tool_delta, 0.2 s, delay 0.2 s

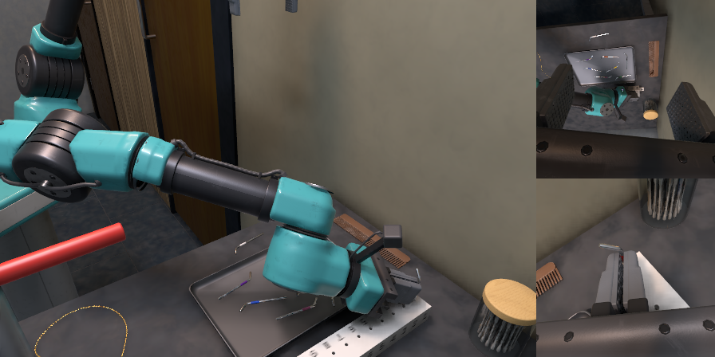R 213 475 436, 92 38 6, 7 0 -100, 2. L -8 120 776, 2 100 -7, 95 0 30, 94. Camera 530, 0 53 85, 100 0 0

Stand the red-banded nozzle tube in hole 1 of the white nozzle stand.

R500500500500500500515 L500500500
